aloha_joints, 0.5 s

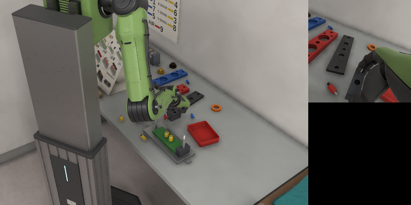R joints -31 20 104 -35 53, 315 -268 70, 14 24 -96, 86 -52 -1, 53, tips 15 10 124, 24 79 126, 7 79 126, -10 42 57. Torso joints 914. Base. Camera -896 -694 1085, 73 32 -60, 42 -91 2
[-0.543, 0.347, 1.815, -0.613, 0.920, 0.56, 0.015, 0.010, 0.124, 0.024, 0.079, 0.126, 0.007, 0.079, 0.126, -0.010, 0.042, 0.057, 0.914, 0.000, 0.000, 0.000]

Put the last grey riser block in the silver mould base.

[-0.717, 0.358, 2.234, -0.842, 0.873, 0.39, 0.018, 0.050, 0.114, 0.022, 0.060, 0.122, 0.006, 0.058, 0.120, -0.010, 0.043, 0.056, 0.914, 0.000, 0.000, 0.000]
